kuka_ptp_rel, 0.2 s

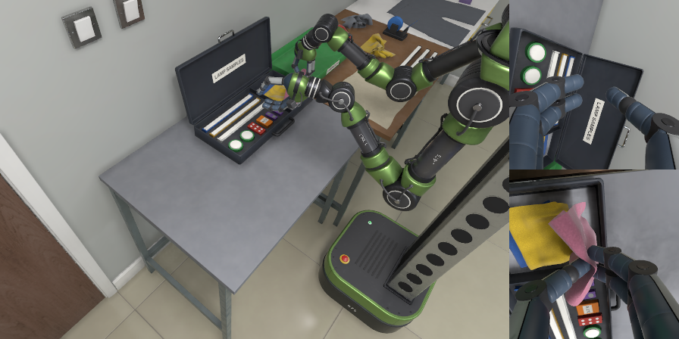R joints -17 34 85 -10 -85 -165, 665 -53 953, -9 0 -100, -100 0 9, 0, tips 0 -11 145, 12 1 147, -12 2 147. L joints 2 -2 136 -28 -42 -160, 590 312 1102, 76 29 -58, 54 20 82, 24, tips 0 22 145, 12 -20 147, -12 -20 147. Torso joints 599. Base. Camera 115 1000 1761, 37 -52 -77, -77 -63 5

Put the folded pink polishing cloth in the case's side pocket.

R: PTP_REL {A1 0.11, A2 0.19, A3 -1.32, A4 0.32, A5 0.45, A6 0.15}
L: GRIP(25.1)
